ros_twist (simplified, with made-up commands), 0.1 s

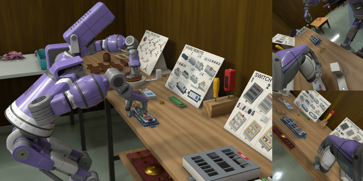R 288 -438 128, 0 0 -100, 97 23 0, 7, tips 18 31 107, 18 63 108, 6 43 74, -10 40 66. L 489 161 108, 0 0 -100, 17 99 0, 0, tips 18 -35 106, 20 -54 108, 7 -45 63, -10 -43 56. Base. Camera -140 -1623 696, 32 89 -34, 94 -35 -3

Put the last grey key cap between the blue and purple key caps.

right_twist: {linear: {x: 0.000, y: 0.000, z: 0.000}, angular: {x: 0.00, y: 0.00, z: 0.00}}
right_gripper: {position: 0.007}
right_thumb: {thumb_x: 0.000, thumb_y: 0.000, thumb_z: 0.000}
right_index: {index_x: 0.000, index_y: 0.000, index_z: 0.000}
right_middle: {middle_x: 0.000, middle_y: 0.000, middle_z: 0.000}
right_ring: {ring_x: 0.000, ring_y: 0.000, ring_z: 0.000}
left_twist: {linear: {x: 0.000, y: 0.000, z: 0.000}, angular: {x: 0.00, y: 0.00, z: 0.00}}
left_gripper: {position: 0.000}
left_thumb: {thumb_x: 0.000, thumb_y: 0.000, thumb_z: 0.000}
left_index: {index_x: 0.000, index_y: 0.000, index_z: 0.000}
left_middle: {middle_x: 0.000, middle_y: 0.000, middle_z: 0.000}
left_ring: {ring_x: 0.000, ring_y: 0.000, ring_z: 0.000}
cmd_vel: {linear: {x: 0.002, y: -0.020}, angular: {z: -0.06}}
